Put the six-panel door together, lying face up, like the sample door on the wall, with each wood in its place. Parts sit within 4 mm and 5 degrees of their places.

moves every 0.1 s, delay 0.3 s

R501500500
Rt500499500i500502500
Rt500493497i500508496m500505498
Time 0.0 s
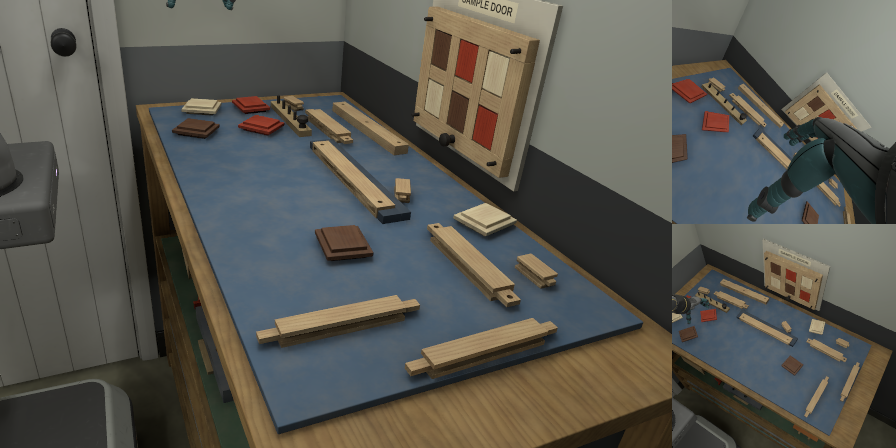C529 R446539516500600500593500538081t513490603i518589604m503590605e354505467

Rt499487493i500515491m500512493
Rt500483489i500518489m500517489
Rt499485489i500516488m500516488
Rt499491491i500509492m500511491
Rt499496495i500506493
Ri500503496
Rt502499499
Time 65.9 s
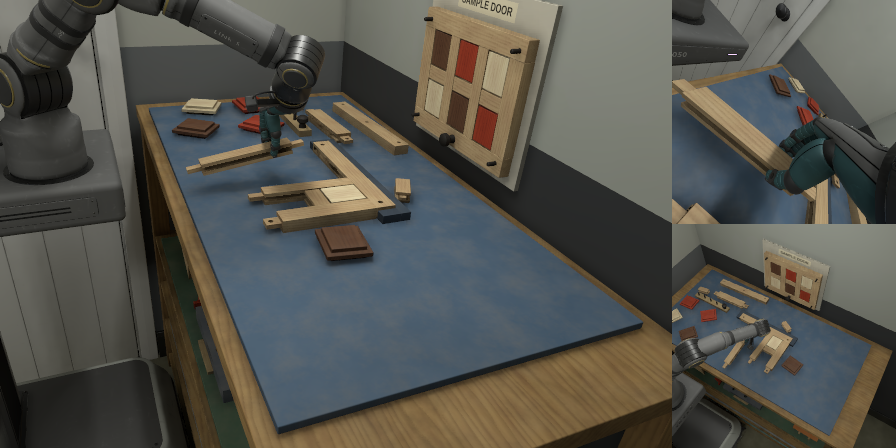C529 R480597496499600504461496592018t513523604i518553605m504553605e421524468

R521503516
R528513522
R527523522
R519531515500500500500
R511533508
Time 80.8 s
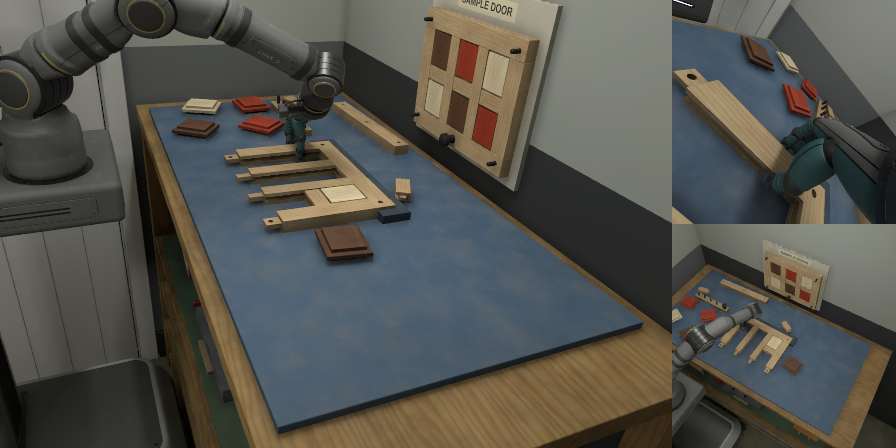C529 R489611528499600501460498592030t514517605i518560605m504560605e434535484

R499487499t500496500i500504500m500504500
R498476497500503500500t500496500i500503500
R494473485500514500500t499498500i500503500m500503500
R491477472500527500500i499501500
R487486461500538500500i499501500
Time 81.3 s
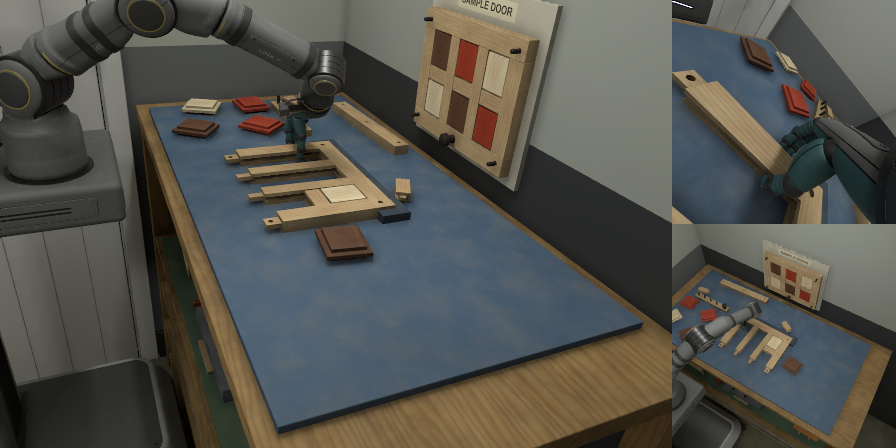C529 R489609528499600501460498592038t515514605i519564605m504564606e434535484

R486494455499543500500t499501500
R485498453499546500500
R484500453499546500500
R484500453499547500500
R484501453499547501500
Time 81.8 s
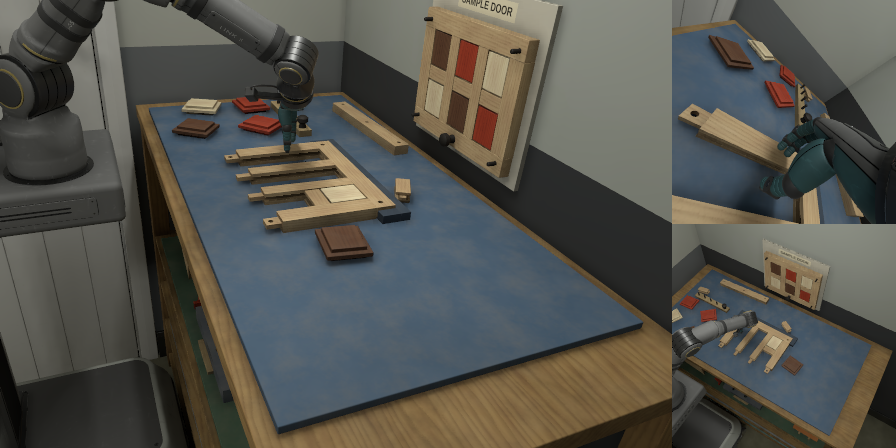C529 R485602516500600501500499600041t513513605i518565605m504566606e421522479

R485501453499547501500
R485501453499546501500
R486501454499545500500
R487502457499542500500
R490510465500533500500
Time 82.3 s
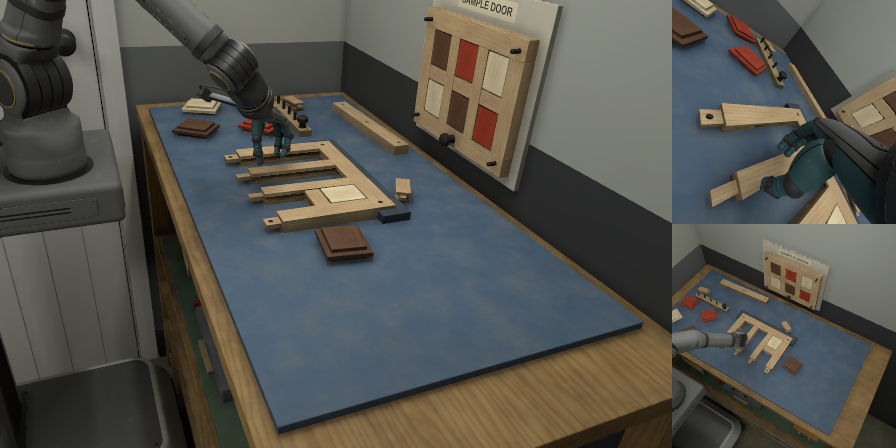C529 R479602500500600501555500583040t513513605i518565605m504566606e403511479

R494519475500522501500
R499521483500512501500
R502518488
R503510490
R504505492
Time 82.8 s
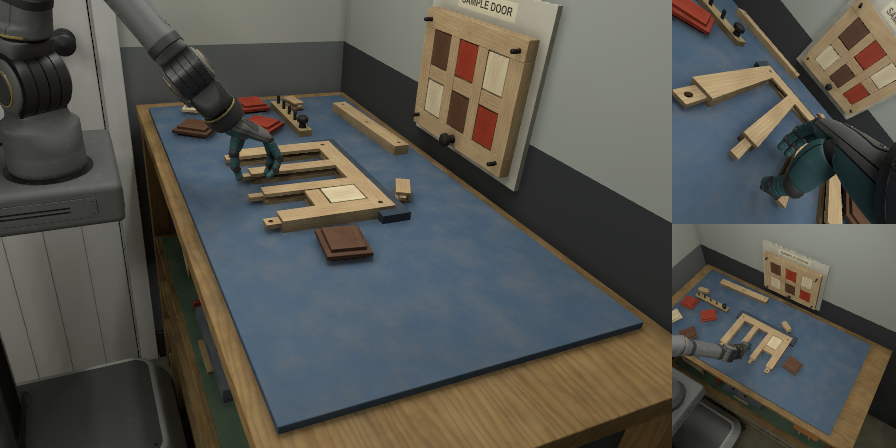C529 R473606483500600500591500542040t513513605i518565605m504566606e393507483

hold
R502500497
R501500499
hold
hold
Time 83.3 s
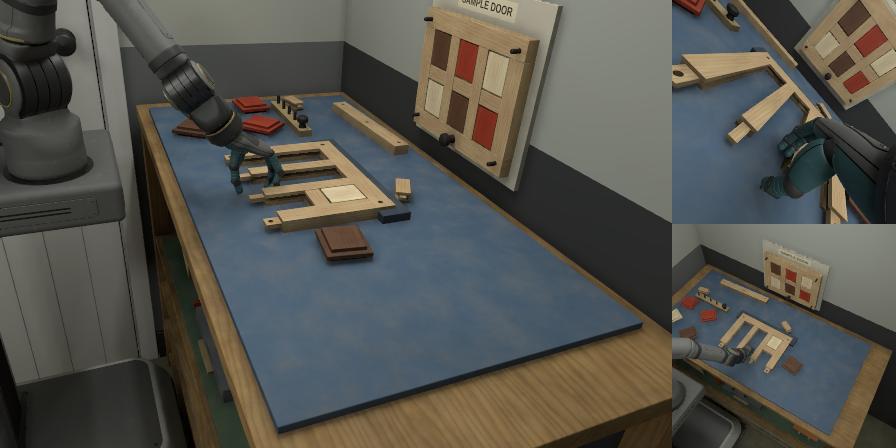C529 R474610480499600500592501540040t513513605i518565605m504566606e397508480

hold
hold
R501500501m500500499
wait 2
R501487501t500495500i500505500m500505500
R505476498t500489500i500511500m500511501
R521475483500502500500t500484500i500516500m500516501
R540484465500504499500t500482499i500515500m500518500
